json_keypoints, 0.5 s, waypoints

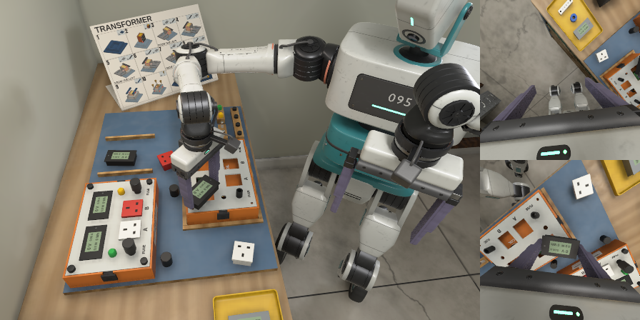R 415 -358 121, -1 0 -100, 99 -13 -1, 88. L 440 22 293, 0 0 -100, 0 -100 0, 128. Base. Camera 846 -59 771, -63 -29 -72, -45 89 4
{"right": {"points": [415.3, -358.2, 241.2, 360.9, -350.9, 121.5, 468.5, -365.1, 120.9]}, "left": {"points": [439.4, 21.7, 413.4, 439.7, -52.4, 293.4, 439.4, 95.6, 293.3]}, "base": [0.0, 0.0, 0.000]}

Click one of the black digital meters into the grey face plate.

{"right": {"points": [383.3, -371.2, 249.3, 338.0, -389.3, 129.4, 428.3, -353.0, 129.3]}, "left": {"points": [439.5, 21.8, 413.3, 439.8, -52.3, 293.3, 439.5, 95.7, 293.3]}, "base": [0.2, 0.0, 0.000]}
